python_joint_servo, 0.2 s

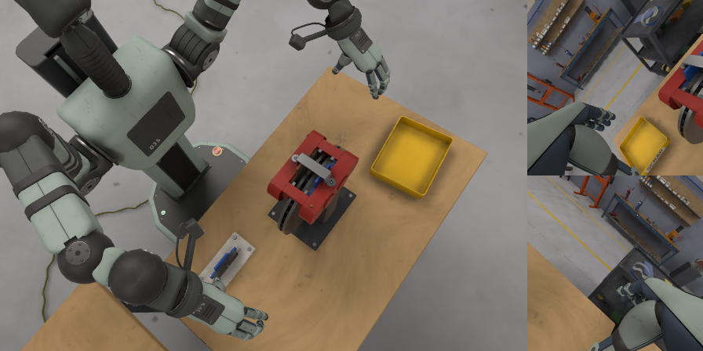R joints 162 -5 -14 82 -32 -41 23, 570 -174 377, -1 18 -98, 100 1 -1, 81, tips 13 -10 103, 18 89 104, 3 90 105, -11 90 102. L joints 163 44 49 93 75 -25 -47, 486 300 373, 0 -1 -100, -100 0 0, 81, tips 13 10 103, 18 -89 104, 3 -89 105, -11 -90 102. Torso joints 601. Base. Camera 671 -116 1010, -31 21 -93, 77 62 -12
right.servo_j([2.835, -0.088, -0.251, 1.426, -0.552, -0.717, 0.406])
right.gripper.move(0.081)
right.move_thumb(0.013, -0.010, 0.103)
right.move_index(0.018, 0.089, 0.104)
right.move_middle(0.003, 0.090, 0.105)
right.move_ring(-0.011, 0.090, 0.102)
left.servo_j([2.852, 0.762, 0.862, 1.617, 1.310, -0.435, -0.816])
left.gripper.move(0.081)
left.move_thumb(0.013, 0.010, 0.103)
left.move_index(0.018, -0.089, 0.104)
left.move_middle(0.003, -0.089, 0.105)
left.move_ring(-0.011, -0.090, 0.102)
torso.move(0.601)
base.move(0.000, 0.000, 0.000)

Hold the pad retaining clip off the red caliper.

right.servo_j([2.807, -0.113, -0.166, 1.468, -0.528, -0.615, 0.487])
left.servo_j([2.863, 0.851, 0.836, 1.699, 1.294, -0.381, -0.817])
